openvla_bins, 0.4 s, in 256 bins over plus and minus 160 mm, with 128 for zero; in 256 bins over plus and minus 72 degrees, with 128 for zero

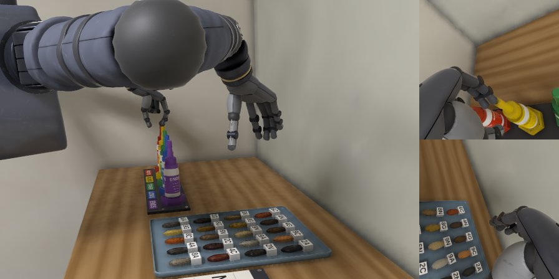R 75 -2 869, 5 98 18, 57 -18 80, 96, tips 15 -12 123, 21 106 124, 4 106 125, -13 107 122, -28 104 102. L -177 -56 1445, 6 98 19, -83 15 -53, 30, tips 15 -24 125, 23 -68 125, 7 -69 125, -10 -40 66, -22 -39 60. Base. Camera 395, -5 -98 -18

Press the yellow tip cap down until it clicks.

128 128 128 128 128 128 255 128 128 128 128 128 128 128 128 128 128 128 128 128 128 128 128 139 129 128 128 128 82 128 128 128 128 128 128 128 128 128 128 128 128 128 128 128 128 128 128
